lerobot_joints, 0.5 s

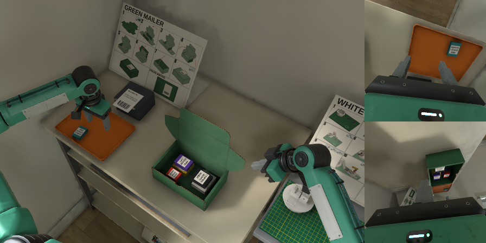R joints 84 30 -71 84 107 -75 -39, 665 -37 970, -1 62 -78, -100 0 0, 0. L joints 117 77 -112 102 96 -93 31, 522 505 926, 0 1 -100, -11 99 1, 67. Torso joints 508. Base. Camera 81 -187 1896, 50 37 -78, 59 -81 0
{"right_j1.pos": 84.5, "right_j2.pos": 30.4, "right_j3.pos": -71.3, "right_j4.pos": 83.6, "right_j5.pos": 107.2, "right_j6.pos": -74.6, "right_j7.pos": -38.8, "right_grip.pos": 0, "left_j1.pos": 117.4, "left_j2.pos": 76.5, "left_j3.pos": -112.0, "left_j4.pos": 101.7, "left_j5.pos": 96.5, "left_j6.pos": -93.3, "left_j7.pos": 30.6, "left_grip.pos": 61, "t1.pos": 508.5, "forward.pos": 0.0, "left.pos": 0.0, "turn_left.pos": 0.0}

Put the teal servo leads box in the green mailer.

{"right_j1.pos": 84.4, "right_j2.pos": 30.4, "right_j3.pos": -71.2, "right_j4.pos": 83.5, "right_j5.pos": 107.2, "right_j6.pos": -74.6, "right_j7.pos": -38.9, "right_grip.pos": 0, "left_j1.pos": 112.6, "left_j2.pos": 84.2, "left_j3.pos": -111.4, "left_j4.pos": 94.3, "left_j5.pos": 91.7, "left_j6.pos": -90.9, "left_j7.pos": 18.5, "left_grip.pos": 61, "t1.pos": 508.6, "forward.pos": 0.0, "left.pos": -0.1, "turn_left.pos": 0.0}
